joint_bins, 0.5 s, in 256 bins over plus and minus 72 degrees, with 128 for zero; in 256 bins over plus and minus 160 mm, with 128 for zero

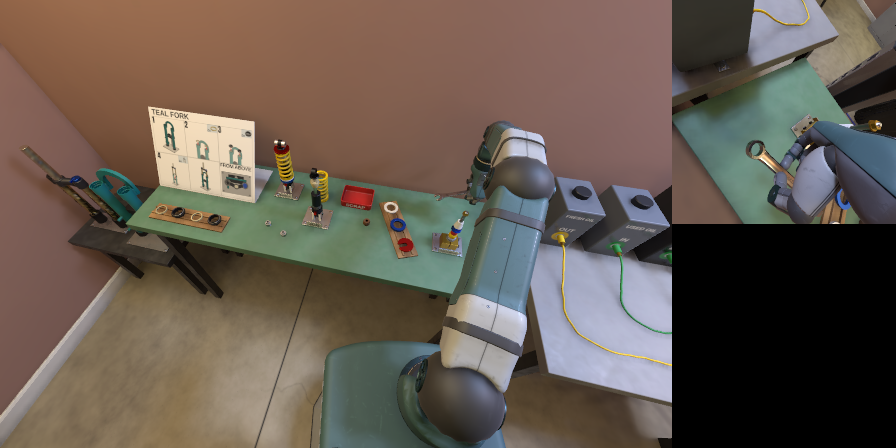R joints 22 60 54 71 157, 675 -247 121, 52 4 -85, -85 1 -52, 1, tips 18 34 107, 19 56 108, 7 45 63. Torso joints 655. Base. Camera 14 176 798, 60 3 -80, 4 -100 0

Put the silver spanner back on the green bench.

131 159 88 136 128 1 128 128 128 128 128 128 128 128 128 128 128 128 128
